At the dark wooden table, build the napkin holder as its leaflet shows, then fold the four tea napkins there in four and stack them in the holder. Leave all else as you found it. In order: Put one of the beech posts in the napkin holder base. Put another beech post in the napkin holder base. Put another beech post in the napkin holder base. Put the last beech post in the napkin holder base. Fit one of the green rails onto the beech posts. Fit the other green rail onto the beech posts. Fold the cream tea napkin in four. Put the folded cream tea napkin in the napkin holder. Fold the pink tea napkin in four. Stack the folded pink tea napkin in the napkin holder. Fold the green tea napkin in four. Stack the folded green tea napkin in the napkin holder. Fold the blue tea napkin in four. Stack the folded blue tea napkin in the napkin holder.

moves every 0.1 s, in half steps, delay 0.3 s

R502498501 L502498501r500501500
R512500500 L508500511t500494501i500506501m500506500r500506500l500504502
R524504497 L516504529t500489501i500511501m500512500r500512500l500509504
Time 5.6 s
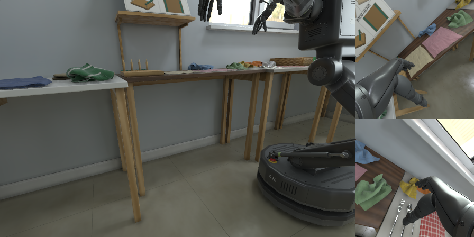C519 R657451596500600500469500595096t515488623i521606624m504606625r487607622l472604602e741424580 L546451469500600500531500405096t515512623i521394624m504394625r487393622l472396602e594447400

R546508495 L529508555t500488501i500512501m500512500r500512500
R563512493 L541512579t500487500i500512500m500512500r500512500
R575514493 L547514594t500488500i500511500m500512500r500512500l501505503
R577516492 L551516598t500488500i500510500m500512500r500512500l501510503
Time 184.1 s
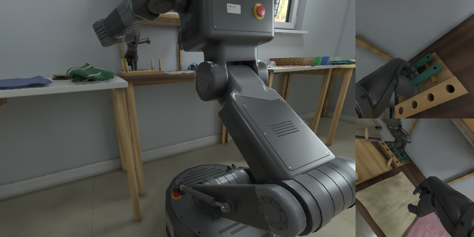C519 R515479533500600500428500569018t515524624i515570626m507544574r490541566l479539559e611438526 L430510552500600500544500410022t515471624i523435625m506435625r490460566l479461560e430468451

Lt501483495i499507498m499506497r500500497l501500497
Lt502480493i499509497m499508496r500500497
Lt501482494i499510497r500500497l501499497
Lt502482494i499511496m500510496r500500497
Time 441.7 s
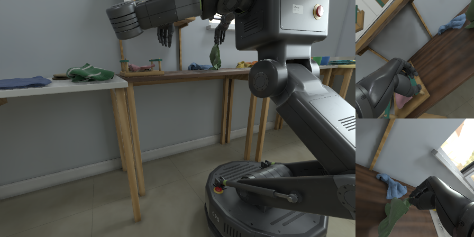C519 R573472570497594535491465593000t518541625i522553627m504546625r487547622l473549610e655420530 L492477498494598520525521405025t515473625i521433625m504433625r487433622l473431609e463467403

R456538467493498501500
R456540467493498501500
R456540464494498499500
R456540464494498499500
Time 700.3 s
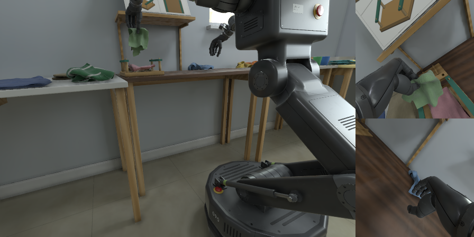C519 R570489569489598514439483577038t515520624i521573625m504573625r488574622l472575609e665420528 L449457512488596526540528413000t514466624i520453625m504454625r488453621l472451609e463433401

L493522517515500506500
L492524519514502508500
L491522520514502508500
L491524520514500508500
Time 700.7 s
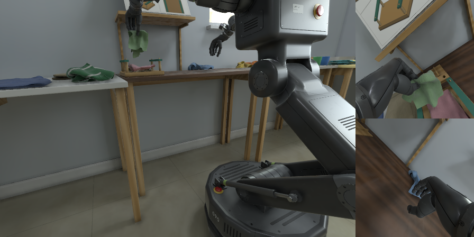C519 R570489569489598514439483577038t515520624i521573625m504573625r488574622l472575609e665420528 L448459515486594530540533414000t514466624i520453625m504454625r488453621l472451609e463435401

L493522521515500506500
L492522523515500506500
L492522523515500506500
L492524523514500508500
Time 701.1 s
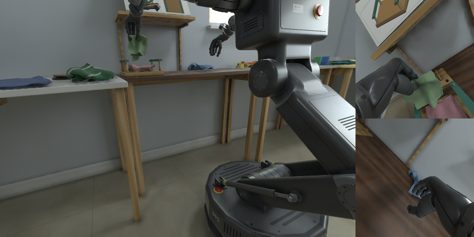C519 R570489569489598514439483577038t515520624i521573625m504573625r488574622l472575609e665420528 L446464519482590539537543418000t514466624i520453625m504454625r488453621l472451609e462438401

L493524521514500508500
L492524523515500506500
L492524523513500505500
L492522523513500505500
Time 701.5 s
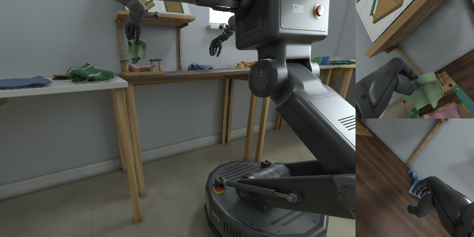C519 R570489569489598514439483577038t515520624i521573625m504573625r488574622l472575609e665420528 L443469523479586547535552422000t514466624i520453625m504454625r488453621l472451609e462440403

L495520518511500506500
L496514511509500505500
L499506506
hold
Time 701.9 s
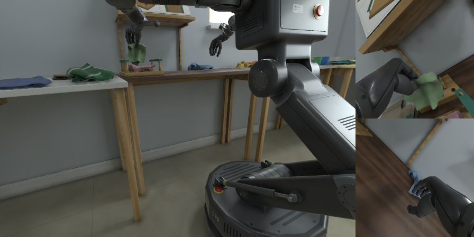C519 R570489569489598514439483577038t515520624i521573625m504573625r488574622l472575609e665420528 L441474528476580554533559427000t514466624i520453625m504454625r488453621l472451609e461444405

hold
hold
hold
hold
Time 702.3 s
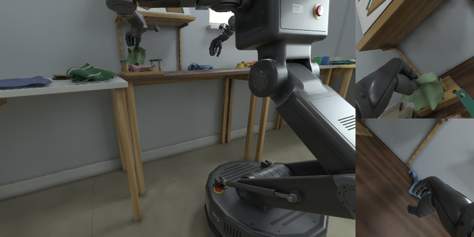C519 R570489569489598514439483577038t515520624i521573625m504573625r488574622l472575609e665420528 L440476530474578557532563429000t514466624i520453625m504454625r488453621l472451609e461446407

hold
L506500494
L507502490
L510508482500498500500
L510510478
L512514474
L513512473
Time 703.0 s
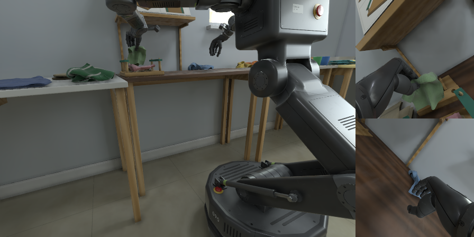C519 R570489569489598514439483577038t515520624i521573625m504573625r488574622l472575609e665420528 L441477529474578557532563429000t514466624i520453625m504454625r488453621l472451609e461447406

L514512474
L513510473
L514510474
L514510474
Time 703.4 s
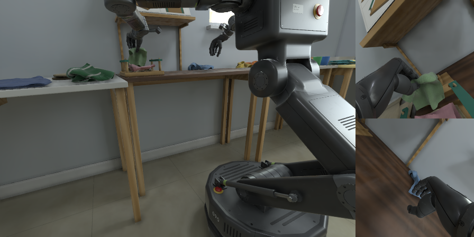C519 R570489569489598514439483577038t515520624i521573625m504573625r488574622l472575609e665420528 L443480525474578557533563429000t514466624i520453625m504454625r488453621l472451609e461448402

L514508474
L514508474
L513508473
L514506474
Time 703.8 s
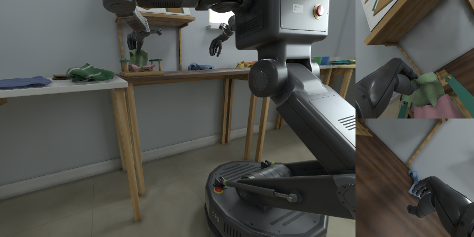C519 R570489569489598514439483577038t515520624i521573625m504573625r488574622l472575609e665420528 L445482520474578557533563429000t514466624i520453625m504454625r488453621l472451609e462449397

L515506472
L514506474
L512506477
L510504482
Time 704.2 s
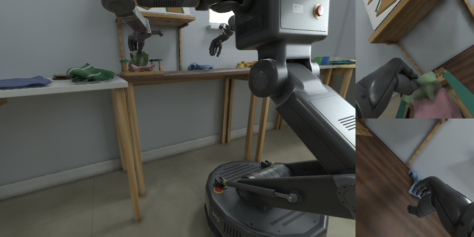C519 R570489569489598514439483577038t515520624i521573625m504573625r488574622l472575609e665420528 L447484515474578557533563429000t514466624i520453625m504454625r488453621l472451609e463450393

hold
hold
hold
L505500496
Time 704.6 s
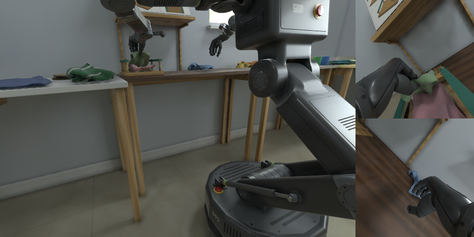C519 R570489569489598514439483577038t515520624i521573625m504573625r488574622l472575609e665420528 L449486511474578557533563429000t514466624i520453625m504454625r488453621l472451609e463450389

L507502490
L510506482
L511508479
L511512476
L512514477
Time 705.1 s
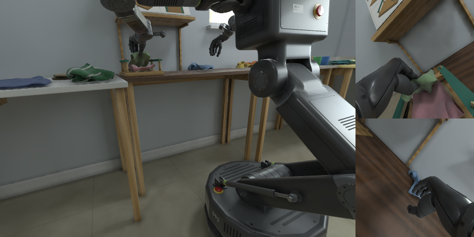C519 R570489569489598514439483577038t515520624i521573625m504573625r488574622l472575609e665420528 L450486510474578557533563429000t514466624i520453625m504454625r488453621l472451609e464450388

L512514477500502500500
L511512479
L510514478
L511514479
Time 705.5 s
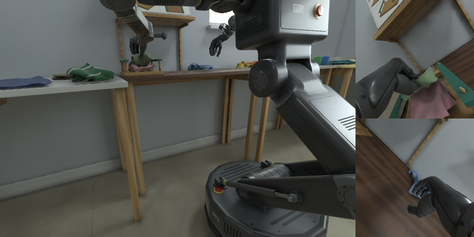C519 R570489569489598514439483577038t515520624i521573625m504573625r488574622l472575609e665420528 L452489506474578557532563429000t514466624i520453625m504454625r488453621l472451609e465450385

L510516478
L511516479
L512516482
L511516481
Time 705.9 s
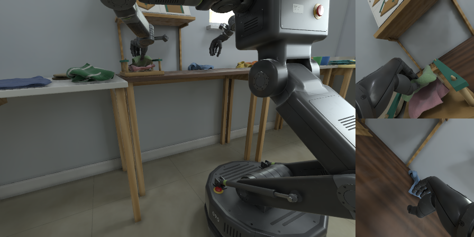C519 R570489569489598514439483577038t515520624i521573625m504573625r488574622l472575609e665420528 L453492502474578557532563429000t514466624i520453625m504454625r488453621l472451609e466450381

L511516481
L511516481
L510512482
L508510486
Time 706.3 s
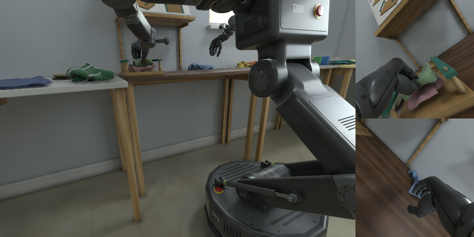C519 R570489569489598514439483577038t515520624i521573625m504573625r488574622l472575609e665420528 L455496498474578557532563429000t514466624i520453625m504454625r488453621l472451609e467450379

hold
hold
hold
hold
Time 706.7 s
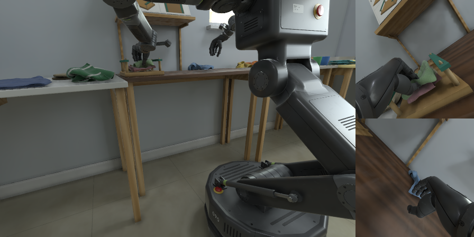C519 R570489569489598514439483577038t515520624i521573625m504573625r488574622l472575609e665420528 L456499495474578557532563429000t514466624i520453625m504454625r488453621l472451609e467450377

Lt503478492i500510495m501504497r500499501l500499500
Lt502488496i501500500m500495500r499492501l499493501
Lt501502499i500487501m500487501r499482502l499485501
Lt500509500i500482501m500485500r500481500l500483500
Lt500513501i499480500m500486499l501487500
Lt500508501i500490500m500489500l501493499
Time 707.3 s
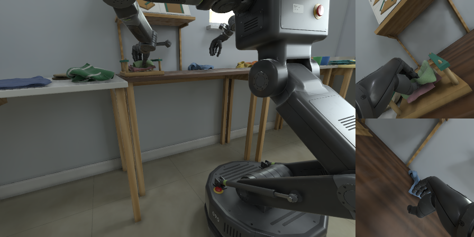C519 R570489569489598514439483577038t515520624i521573625m504573625r488574622l472575609e665421528 L456499495474578557532563429000t515464624i522450625m504451625r487448622l471447610e467450377

Ll501496499
Lm500497501
hold
hold
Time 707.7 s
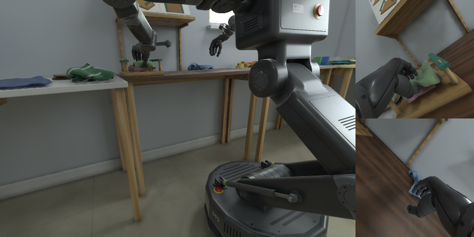C519 R570489569489598514439483577038t515520624i521573625m504573625r488574622l472575609e665420528 L456499495474578557532563429027t515474624i521431626m504433625r487432622l472431609e467450377

L503492495
L506486489
L510478482
L513474475
L513470473497498501500e513498468
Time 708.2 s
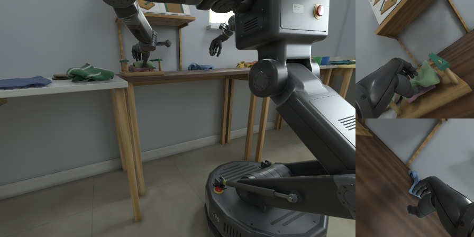C519 R570489569489598514439483577038t515520624i521573625m504573625r488574622l472575609e665421528 L456498495474578557532563429028t515475624i521432626m504432625r487432622l473430609e467450377

L514470474494498499500e514498466
L515470476493500496500
L513470475491502495500
L511470479487502495500
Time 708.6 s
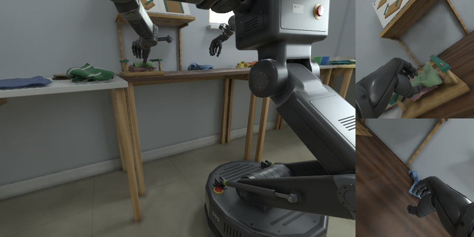C519 R570489569489598514439482577038t515520624i521573625m504573625r488574622l472575609e665421528 L458494491474578556532562429028t515475624i521432626m504432625r487432622l473430609e470448372

L510468485483504493500
L512466491481506492500
L512466491483506493500
L510472490485506494500
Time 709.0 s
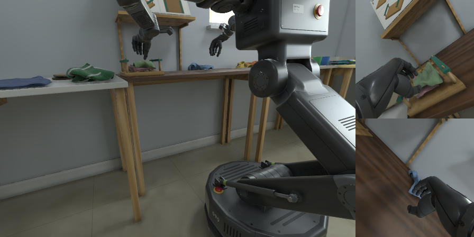C519 R570489569489598514439483577038t515520624i521573625m504573625r488574622l472575609e665421528 L460489486477583551534556424028t515475624i521432626m504432625r487432622l473430609e472447366

L508478493489504496500
L506486497
hold
hold
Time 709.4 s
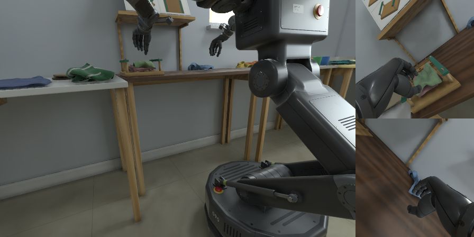C519 R570489569489598514439483577038t515520624i521573625m504573625r488574622l472575609e665421528 L462484484483589543533546418028t515475624i521432626m504432625r487432622l473430609e473445365

hold
L500500500496500498500t500502500i500498500m500498500r500497500l500497500
L496504503493500496500t500508500i500492500m500492500r500492500l500492500
L490508506488498493500t500513500i500487500m500487500r500488500l500488500
L489508508485496494500t500517500i500484500m500484500r500484500l500484500
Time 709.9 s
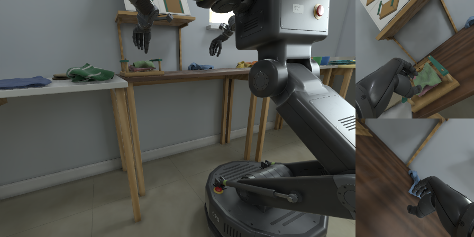C519 R570489569489598514439483577038t515520624i521573625m504573625r488574622l472575609e665421528 L462483484483590541533544417028t515475624i521432626m504432625r487432622l473430609e473445365

L488508509483496493500t500515500i500485500m500485500r500485500l501489500
L488510509481498492500t500510500
L488510509481498492500l500497499
L488510509481496492500l499497499
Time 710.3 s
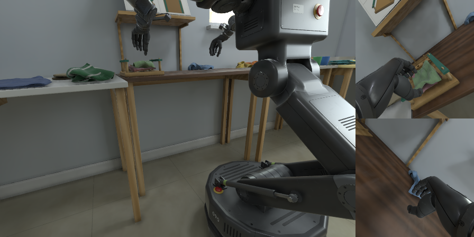C519 R570489569489598514439483577038t515520624i521573625m504573625r488574622l472575609e665421528 L461484485486593535535537414054t515487624i521419626m504419626r487419622l472416609e471445369

L488510509483496493500
L490510510483496493500
L489514512483498493500
L487516516483500493500
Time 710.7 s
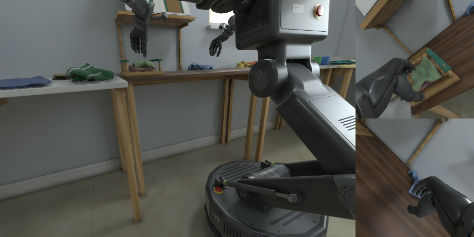C519 R570489569489598514439483577038t515520624i521573625m504573625r488574622l472575609e665421528 L458487486491597523539525411073t515497624i521409626m504409626r487409622l473409608e468447375

L486522517483500493500
L490522515485500494500
L495526509489500496500
L498528504
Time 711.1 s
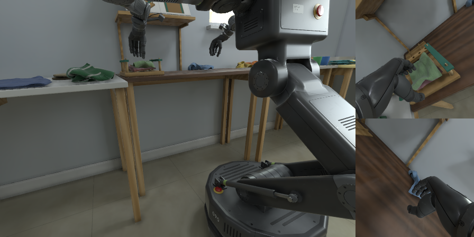C519 R570489569489598514439482577038t515520624i521573625m504573625r488574622l472575609e665421528 L456490488495599512541513410073t515497624i521409626m504409626r487409622l472408608e465449382

L500524500497500501500
L501518498498500499500
hold
hold
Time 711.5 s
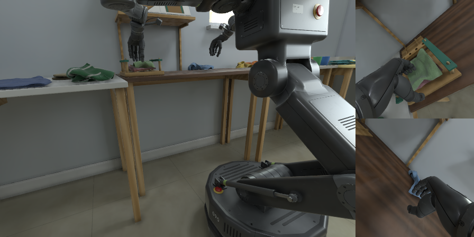C519 R570489569489598514439483577038t515520624i521573625m504573625r488574622l472575609e665421528 L454496490499600504541504409073t515497624i521409626m504409626r487409622l472408608e464450387

L503498499
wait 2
L505498496
L507498492
L507498488501498503500
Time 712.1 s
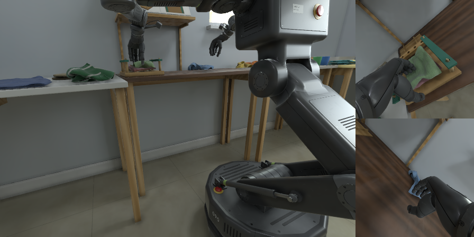C519 R570489569489598514439483577038t515520624i521573625m504573625r488574622l472575609e665421528 L454499490499600503541503409073t515497624i521409626m504409626r487409622l472408608e464451388

L509498484
L510500482
L511502481
L510502482
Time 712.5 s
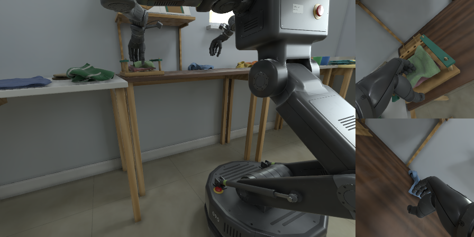C519 R570489569489598514439483577038t515520624i521573625m504573625r488574622l472575609e665421528 L455499489499600503541503409073t515497624i521409626m504409626r487409622l472408608e464451386

L510502482
L510502482
L510502482
L510502482
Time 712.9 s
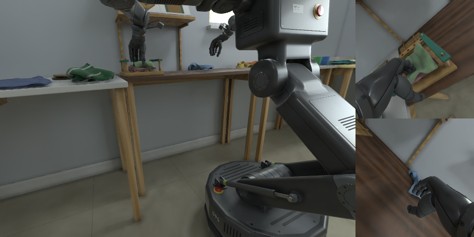C519 R570489569489598514439483577038t515520624i521573625m504573625r488574622l472575609e665421528 L456499486498600503542504409073t515497624i521409626m504409626r487409622l472408608e465450383

L511502483
L510504482
L509504484
L508504486
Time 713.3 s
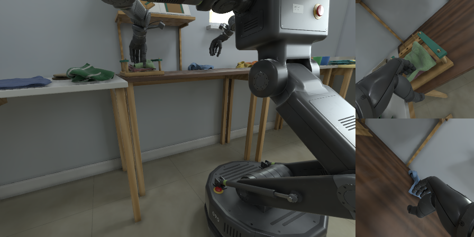C519 R570489569489598514439483577038t515520624i521573625m504573625r488574622l472575609e665421528 L458500483498600503542504409073t515497624i521409626m504409626r487409622l472408608e466449380

L506502489
hold
hold
hold
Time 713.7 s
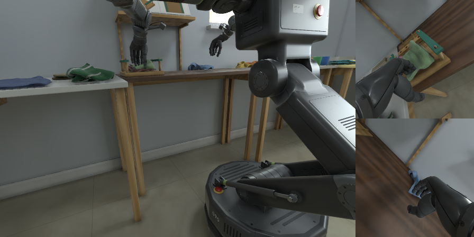C519 R570489569489598514439483577038t515520624i521573625m504573625r488574622l472575609e665421528 L459502480498600503542504409073t515497624i521409626m504409626r487409622l472408608e467448377

L503490499t500497500i500501500m500503500r500502499l500506501
L503482499502500501500t500492500i500506500m500508500r500507499l500512501
L504472502t500488500i500510500m500512500r500511500l500515501
L504466505504502502500t500489500i500510500m500512500r500512500l500512500
L504464509504502502500t500490500i500510500m500512500r500512500l500505500
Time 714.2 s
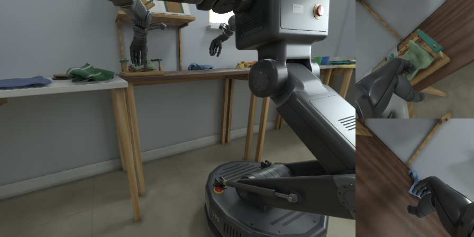C519 R570489569489598514439483577038t515520624i521573625m504573625r488574622l472575609e665421528 L459502479498600503542503409072t515497624i521409626m504410626r487410622l472409608e467448377

L504464514505500503500t500490500i500512500m500506500r500505500l500504500
L506466519507500504500t500497500i500506500m500505500r500505500
L506468522507500504500t500497500i500505500
L505468523507500504500i500503499r500506500l500504500
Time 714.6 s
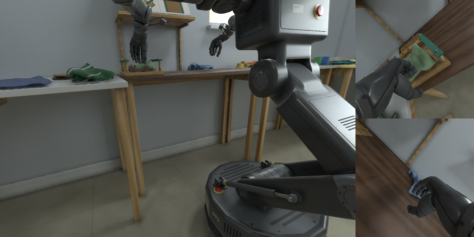C519 R570489569489598514439483577038t515520624i521573625m504573625r488574622l472575609e665421528 L459496480497600505541506409046t515484625i521421626m504425626r487424621l472425609e467447377

L506470522508500502500t501491498i500507498m500503499r500501500l501500500
L506476519506500501500t500498500i500501500m500501500
L504480514505500503500i500498501r500499500l500498500
L503486506i500497501m500499500
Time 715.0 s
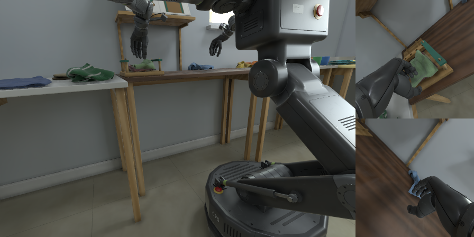C519 R570489569489598514439483577038t515520624i521573625m504573625r488574622l472575609e665421528 L460491485495599509541510409034t515478625i521430626m504429626r487430622l472429609e466448379

hold
hold
L503498499
hold
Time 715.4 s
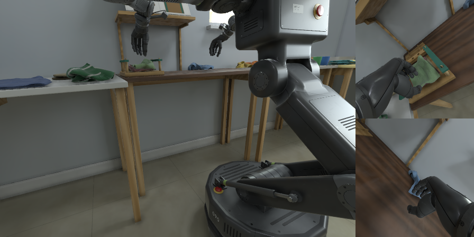C519 R570489569489598514439483577038t515520624i521573625m504573625r488574622l472575609e665421528 L460487488494599513541514410031t515476624i521430626m504430625r487430622l472428609e466448381

hold
L502498505
L500498513
L496498523498500499500
L495498529
L496498532498500499500
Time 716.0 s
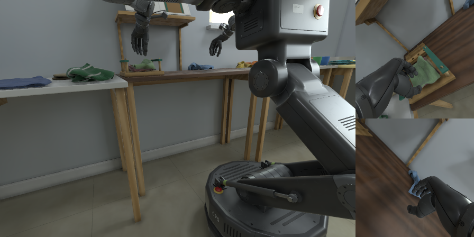C519 R570489569489598514439482577038t515520624i521573625m504573625r488574622l472575609e665421528 L460487488494599513541514410031t515476625i521430626m504430625r487430622l472428609e466448381

L496498532
L494498531498500499500
L495496534e492498536
L494496531e494500540
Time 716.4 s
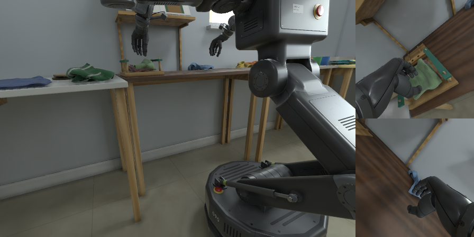C519 R570489569489598514439483577038t515520624i521573625m504573625r488574622l472575609e665421528 L459487494495599511541513410031t515476625i521430626m504430625r487430622l472428609e464450387

L495496534500500500500e494502536
L496500532498500499500
L496502532
L497504530496500500500
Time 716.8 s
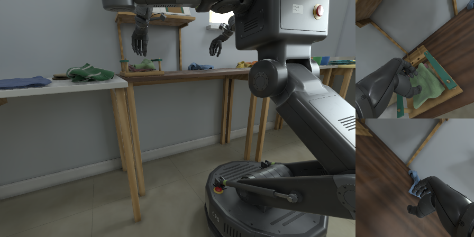C519 R570489569489598514439483577038t515520624i521573625m504573625r488574622l472575609e665421528 L457487500495599511541512409031t515476625i521430626m504430625r487430622l472427609e462450394

L499508531496500500500
L503514529496500498500
L504520525496500498500
L507524517496500498500
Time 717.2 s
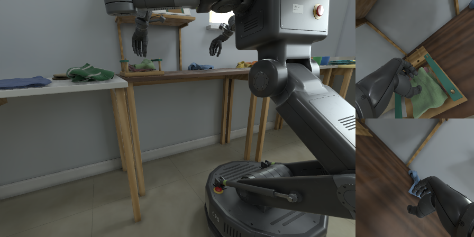C519 R570489569489598514439483577038t515520624i521573625m504573625r488574622l472575609e665420528 L456488506496600508541509409031t515476625i521430626m504430625r487430622l472427609e462452401

L509526512
L511528508498500499500
L511530508
L510530507
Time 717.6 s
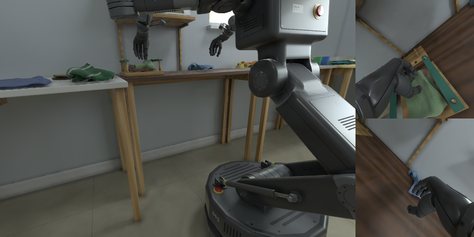C519 R570489569489598514439483577038t515520624i521573625m504573625r488574622l472575609e665420528 L457493511498600506541506409031t515476625i521430626m504430625r487430622l472427609e461453407

L509530505
L506524501
L506516501
L504508500
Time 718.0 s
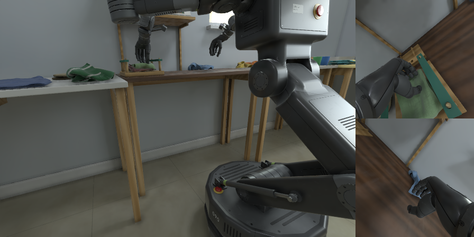C519 R570489569489598514439483577038t515520624i521573625m504573625r488574622l472575609e665420528 L458499512498600505541506409031t515476625i521430626m504430625r487430622l472427609e462455409

hold
hold
hold
hold
